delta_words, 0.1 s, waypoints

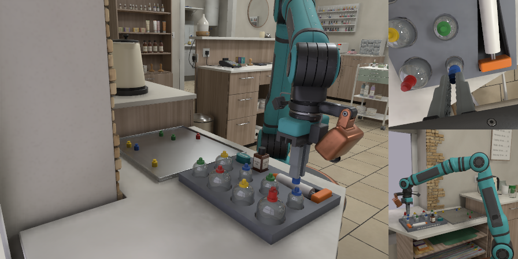R 227 270 577, 0 100 0, 81 0 59, 9. Camera 1096, 1 30 95, 100 -2 0

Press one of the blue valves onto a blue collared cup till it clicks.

R right 4 down 2 near 2 cw 1 close 9
